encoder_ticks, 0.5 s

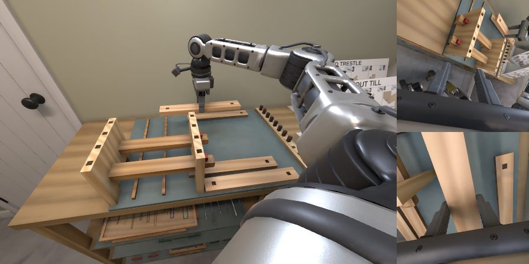R joints 97 62 -93 80 92 -94 -38, 486 -404 160, 0 -1 -100, 84 -55 0, 46. L joints 97 61 -70 103 -57 77 -149, 437 162 326, 13 -68 -72, -33 -72 62, 44. Torso joints 457. Base. Camera 104 -56 460, 57 -51 -64, -66 -75 0
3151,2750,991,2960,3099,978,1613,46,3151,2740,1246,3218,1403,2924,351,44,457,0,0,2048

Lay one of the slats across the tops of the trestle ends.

3226,2612,1005,2990,3158,911,1787,34,3151,2740,1247,3218,1404,2925,352,44,457,0,0,2048
